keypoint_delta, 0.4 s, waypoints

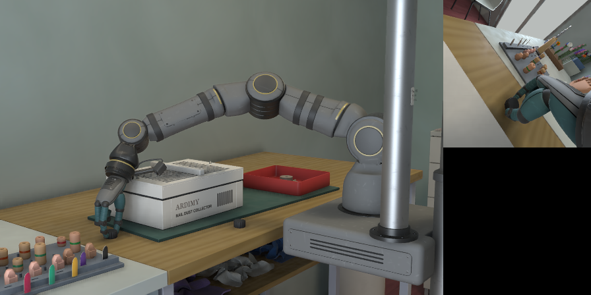R -236 371 1240, 0 100 0, -48 0 -88, 11, tips 13 23 104, 13 55 105, 5 37 60. Base. Camera 385, 0 15 99, 100 1 0

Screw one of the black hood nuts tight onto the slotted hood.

R500477500494500491504500509t501513496i502487496m500500496
